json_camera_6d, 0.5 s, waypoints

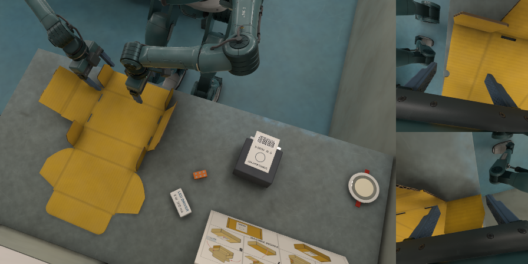R -325 -195 1174, 39 45 81, 38 -88 30, 90. L -176 -151 1136, 1 28 96, -37 89 -26, 94. Base. Camera 1080, 0 -32 -95
{"right": {"position": [-0.325, -0.195, 1.174], "rotation": [-0.840, -0.189, 0.509, 0.379, -0.875, 0.301], "gripper": 0.090}, "left": {"position": [-0.176, -0.151, 1.136], "rotation": [0.930, 0.349, -0.116, -0.367, 0.893, -0.258], "gripper": 0.094}, "base": [0.000, 0.000, 0.000]}

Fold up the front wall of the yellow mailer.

{"right": {"position": [-0.323, -0.190, 1.169], "rotation": [-0.853, -0.184, 0.489, 0.363, -0.882, 0.301], "gripper": 0.090}, "left": {"position": [-0.177, -0.136, 1.181], "rotation": [0.931, 0.347, -0.114, -0.365, 0.894, -0.259], "gripper": 0.095}, "base": [0.000, 0.000, 0.000]}
